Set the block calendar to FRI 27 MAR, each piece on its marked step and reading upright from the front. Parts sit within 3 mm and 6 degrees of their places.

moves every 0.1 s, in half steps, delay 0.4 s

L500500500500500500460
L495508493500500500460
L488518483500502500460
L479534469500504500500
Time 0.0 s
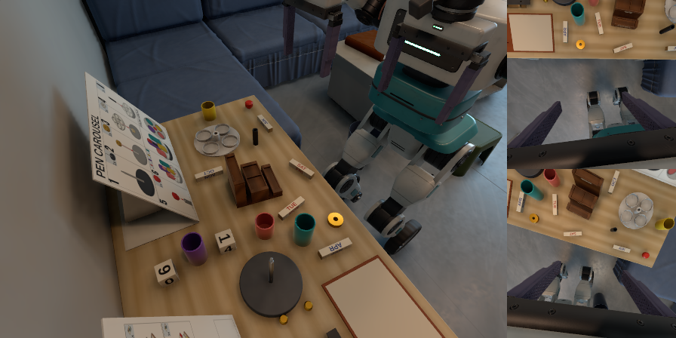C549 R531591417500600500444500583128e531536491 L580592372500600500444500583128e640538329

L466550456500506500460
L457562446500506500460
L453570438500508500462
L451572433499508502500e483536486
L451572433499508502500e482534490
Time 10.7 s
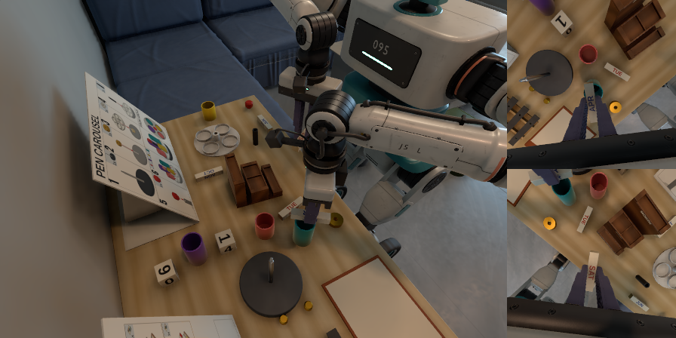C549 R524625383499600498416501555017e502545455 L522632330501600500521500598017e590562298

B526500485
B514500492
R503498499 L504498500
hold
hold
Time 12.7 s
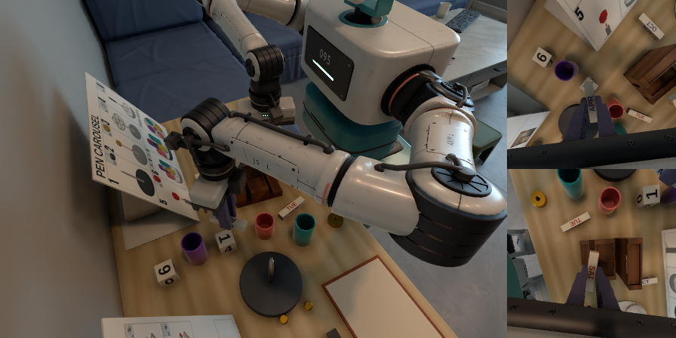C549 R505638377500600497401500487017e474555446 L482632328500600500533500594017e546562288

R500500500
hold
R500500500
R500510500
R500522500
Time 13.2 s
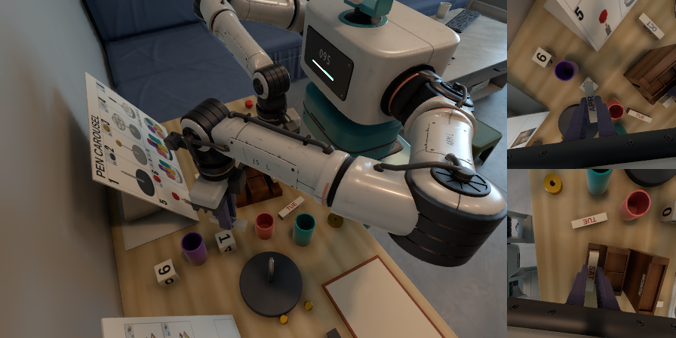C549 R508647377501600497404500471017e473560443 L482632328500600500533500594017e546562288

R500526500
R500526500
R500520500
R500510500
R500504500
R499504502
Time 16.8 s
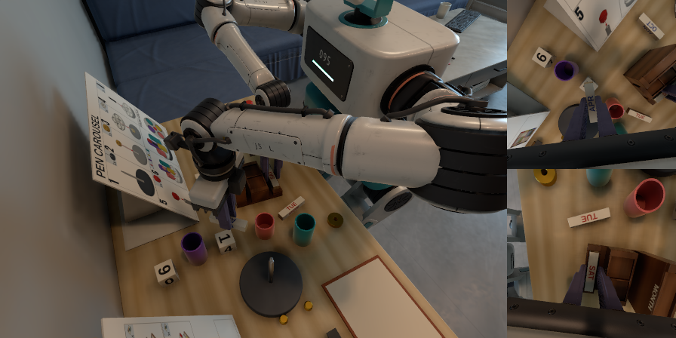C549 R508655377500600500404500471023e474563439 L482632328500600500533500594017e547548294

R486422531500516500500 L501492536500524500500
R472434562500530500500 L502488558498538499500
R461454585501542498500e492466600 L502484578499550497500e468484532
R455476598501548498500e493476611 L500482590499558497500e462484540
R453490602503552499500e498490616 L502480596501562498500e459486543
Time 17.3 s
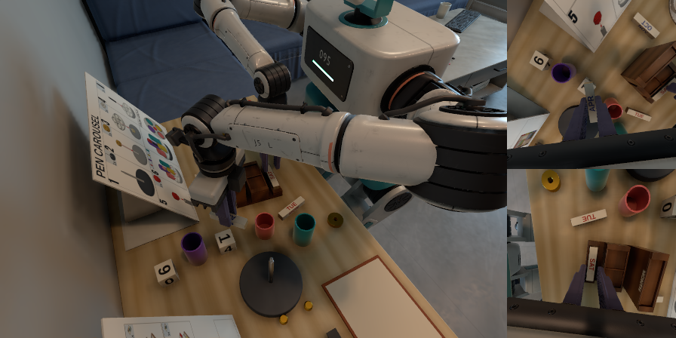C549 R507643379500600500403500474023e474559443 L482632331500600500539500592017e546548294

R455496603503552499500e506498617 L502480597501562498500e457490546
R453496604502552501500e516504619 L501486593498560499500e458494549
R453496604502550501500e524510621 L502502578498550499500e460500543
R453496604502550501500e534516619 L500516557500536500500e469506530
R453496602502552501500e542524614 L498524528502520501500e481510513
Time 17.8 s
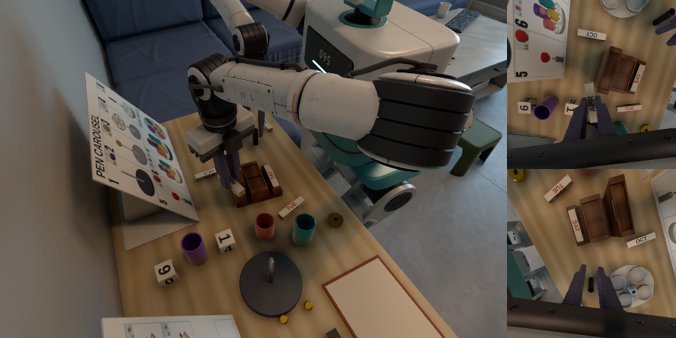C549 R496634404500600500401500517023e472552470 L483627354502600498579500561017e537545304

R454494600503550499500e547530603 L499524506
R458494591503544499500e550530589 L500514500
R465496576502538501500e544528568
R474498552502526501500e529520542
R484500530502514501500
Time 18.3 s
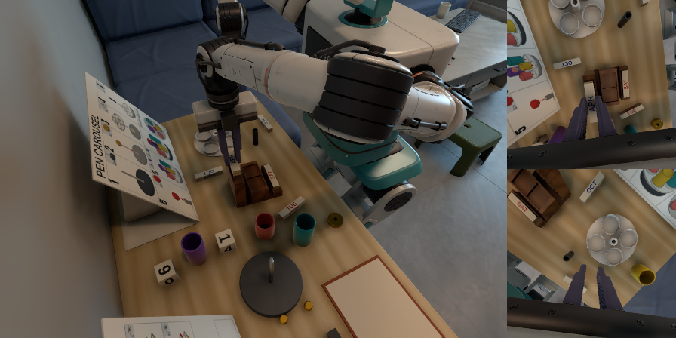C549 R483633432500600499421501562023e480556504 L483629369501600496596500529017e528545314

R492500514502506501500
R497498503502502501500
hold
R500500500
L500502500
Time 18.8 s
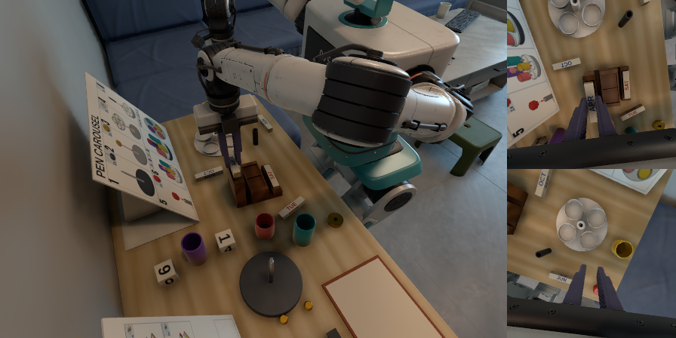C549 R476632447500600499440501580023e490563521 L483631369501600497596500530017e527546313

L503510499501500498500
L503516499
L500512500
L499506502
L499504502502500501500
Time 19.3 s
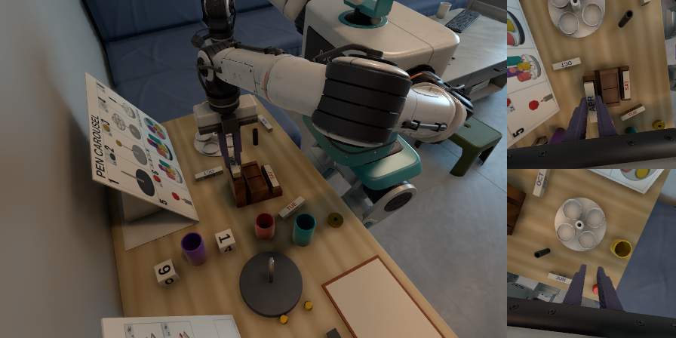C549 R476632448500600500440500580023e491563522 L483631369501600497595500530017e527546313

L500506500504500502500
L501506498504500502500
L501506498504500500500
hold
L500502500
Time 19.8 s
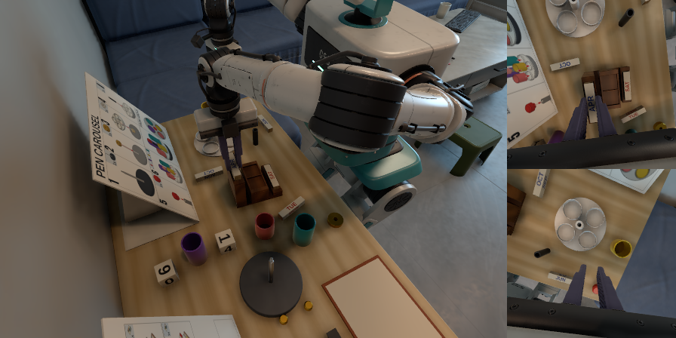C549 R476632448500600500440500580023e491563521 L483634369501600498596499530017e527548313

hold
hold
L500502500500500500510
L500502500500500500506
hold
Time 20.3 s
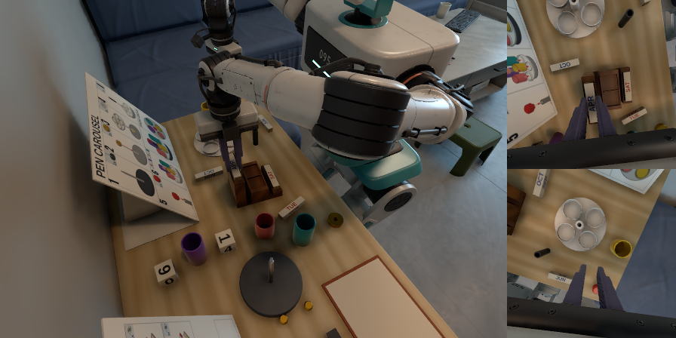C549 R476632448500600500440500580023e491563521 L483634369501600500596499530017e527549311

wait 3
L500494500
L500476500
L494460493500494500500
L479458468500474500500e519482493
L465468442500452500540e521486488
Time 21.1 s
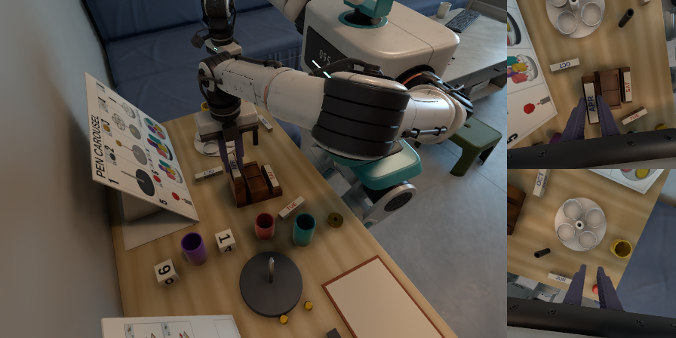C549 R476632448500600500440500580023e490563521 L483634369501600500596499530023e527549311

L452488423500438500540e514498484
L445506413500430500540e507508485
L442514410499426502538
L444514411497426501500
L444512411497426501500
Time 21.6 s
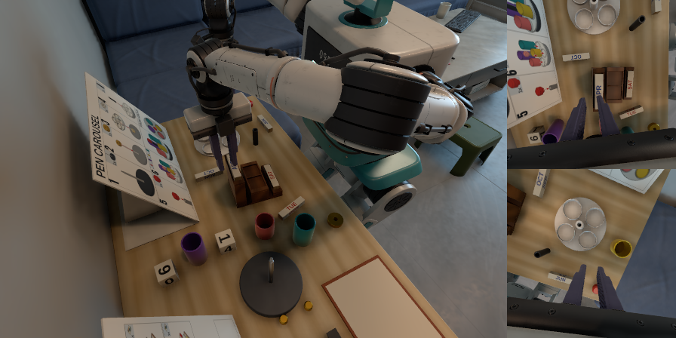C549 R476632448500600500440500580023e491563521 L478626360501600501585499553023e532546309

L441514412497426501500e485516504
L441514412499426502500e480516511
L443516412499428502500e475526511
L445522413497430501500e467548509
L451538420498436499500e463558514
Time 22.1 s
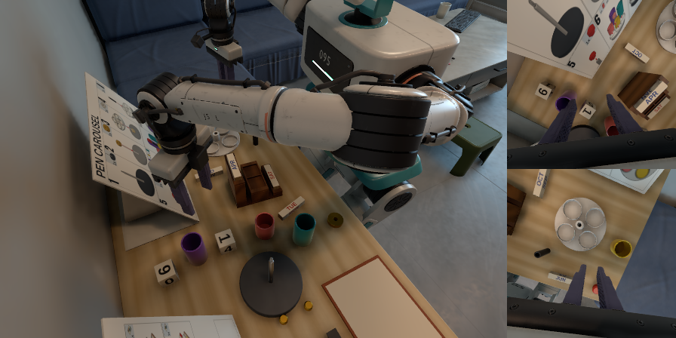C549 R476632448500600500440500580023e491563522 L464629338500600501536499593064e531550306

L464564444500454500500e470554513
L477576468499474502500
L489562486497488501500
L496538498
L499516502
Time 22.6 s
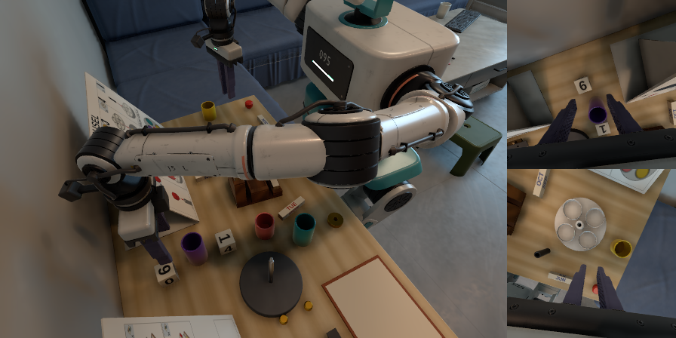C549 R476632448500600500440500580023e491563522 L449635314501600500469500595064e523560310

hold
hold
L500512500501498503500
L500526500501496503500e501518489
L500530500500496500500e498524495
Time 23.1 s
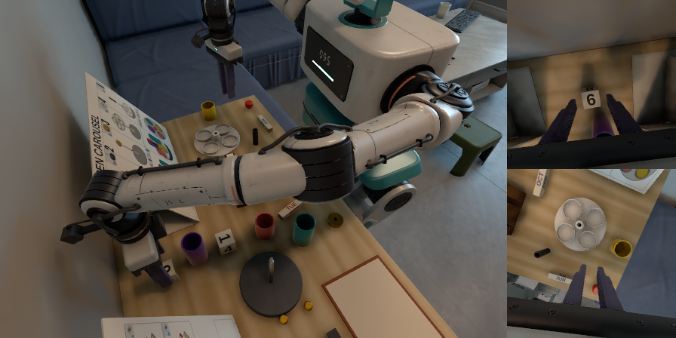C549 R476632448500600500440500580023e491563521 L446648310501600500457500590064e519568311

L500526500500498500468
L499514502
L500506500
hold
hold
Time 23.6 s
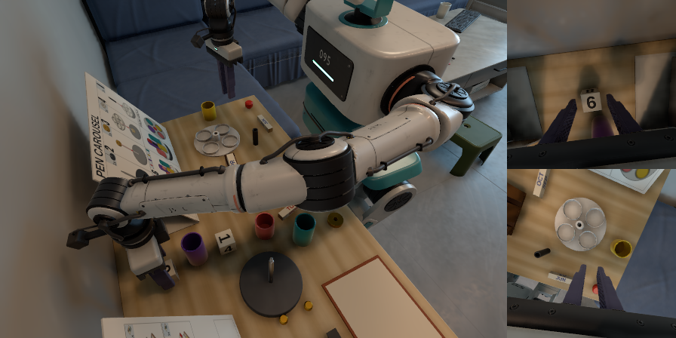C549 R476632448500600500440500580023e490563521 L446653309500600500455500589064e519572309

hold
hold
L500500500500500500492
hold
hold
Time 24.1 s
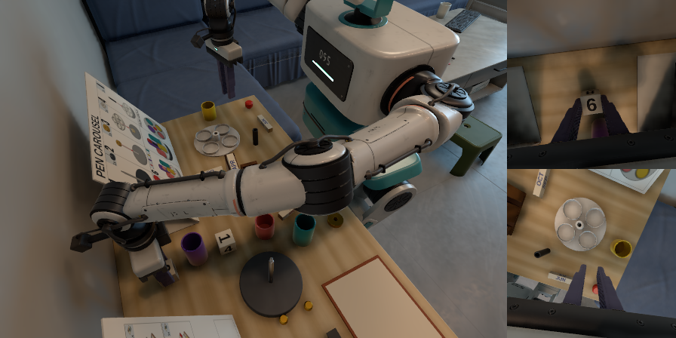C549 R476632448500600500440500580023e491563521 L446655310500600500455500589039e519573309

L500480500
L500458500
L503430503
L509410513
L522398530498502499500e523436497
L536404547498504499500e531430494
L549424566498506499500e538438489
L559448582498506499500e538446489
L566468592498506499500e535456492
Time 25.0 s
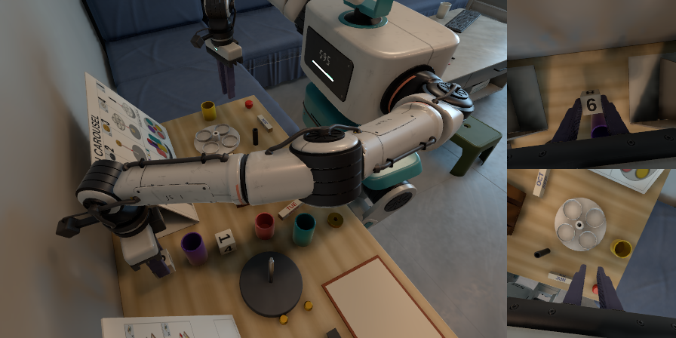C549 R476632448500600500440500580023e490563521 L447638312499600500455500589039e523562308

L568484597498506499500e528464497
L570492598500506500500e521468503
L569494600500508500500e515468511
L570494598498508499500e509470519
L569492600498506499500e504470526
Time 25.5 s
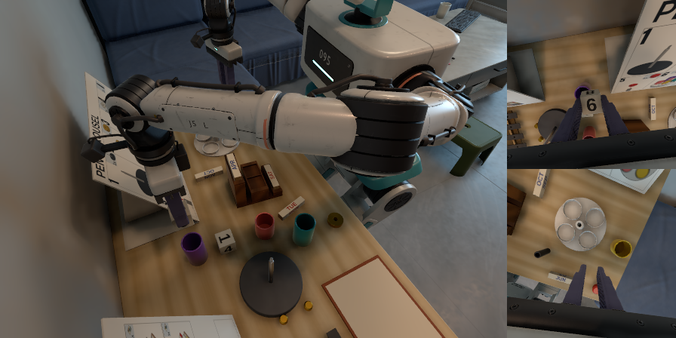C549 R476632448500600500440500580023e490563521 L460622330498600497460502591039e532549306

L567492599500506500500e498468532
L568498597500506500500
L563524588497506501500
L554552575498506499500
L531574547e470510532
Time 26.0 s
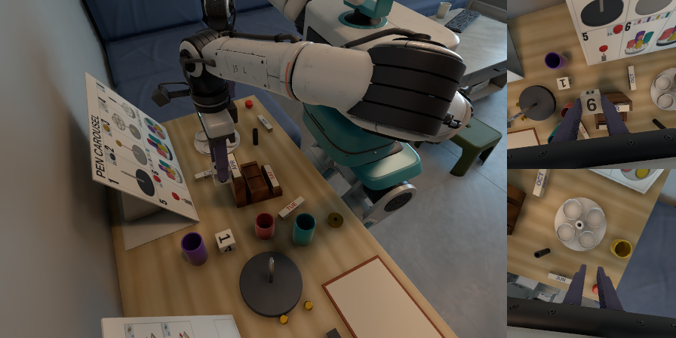C549 R476632448500600500440500580023e491563521 L479620357497600494465504594039e536540310

L512582521502502501500
L504566506
L500542500
L498520499
hold
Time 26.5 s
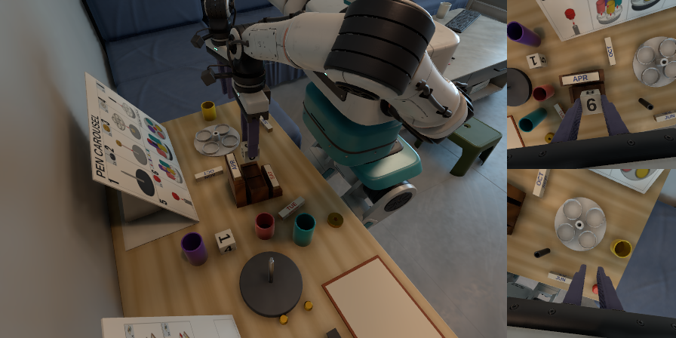C549 R476632448500600500440500580023e490563521 L494629378496600492470506595039e530536321

hold
L498502499
L496506498
L496508498
L500506500
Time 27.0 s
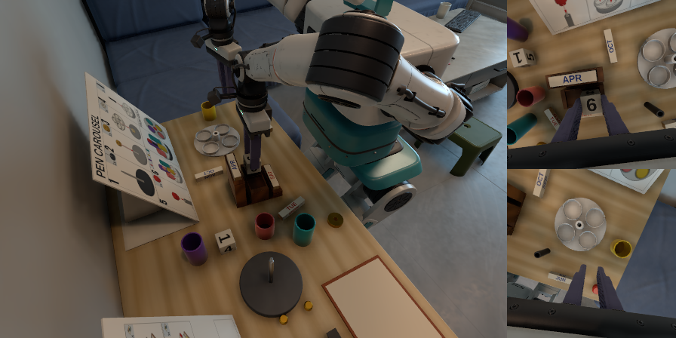C549 R476632448500600500440500580023e491563521 L495640379496600493471506595039e526539322

L501504503
L501504503
L500506500503498497500
L499506497506500496500
L499506497511500496500
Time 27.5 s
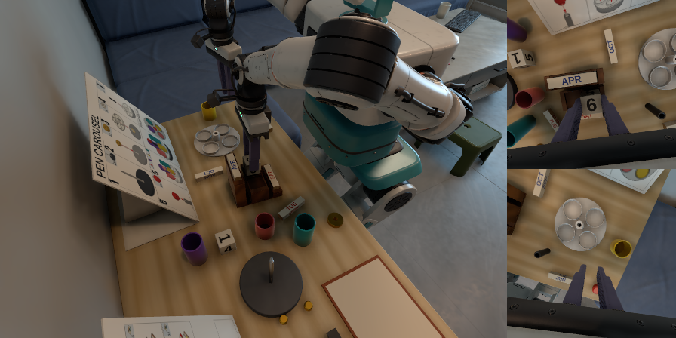C549 R476632448500600500440500580023e491563521 L494641379496600493471505595039e526540322

L499508497511500494500
hold
hold
R500500500 L500500500
hold
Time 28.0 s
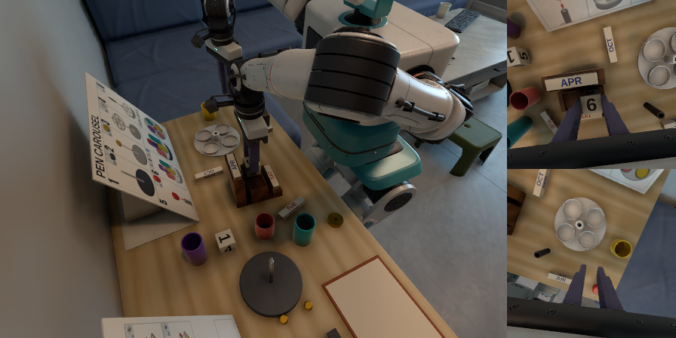C549 R476632448500600500440500580023e491563521 L494643378499600499470501595039e526543319

L500500500500500500510
L500500500500500500506
hold
hold
L500498500
L500482500
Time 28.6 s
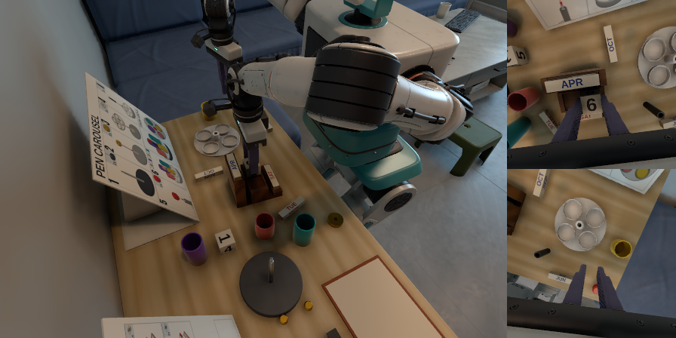C549 R476632448500600500440500580023e490563521 L494643378500600500471500596039e526544318

L499460497500498500500
L497432492500492500500e528470491
L493414481500482500505e538462489
L488420459500462500500e545468479
L481438436501440498500e546476472
